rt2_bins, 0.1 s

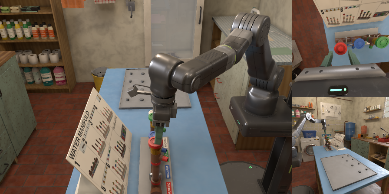R 585 459 275, 10 0 -100, -2 -100 0, 50. Base. Camera 602 1077 791, 2 -85 -52, -100 -1 -3

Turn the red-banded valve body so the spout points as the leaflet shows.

0 123 130 128 128 116 124 140 128 128 128
